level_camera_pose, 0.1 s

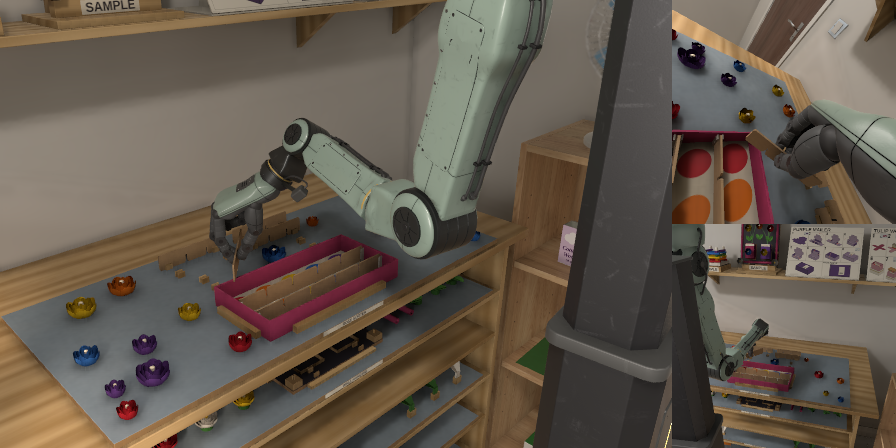R -195 555 1104, -9 99 9, -99 -8 -7, 0, tips 19 48 148, 30 65 149, 8 65 150, -13 51 67. Base. Camera 1506, 0 41 91, 100 0 0
R451639526491599509401492493000t500500500i500500500m500500500r500500500 B500500500

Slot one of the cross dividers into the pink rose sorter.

R456639522491599507403493477000t502516494i499492497m499492496
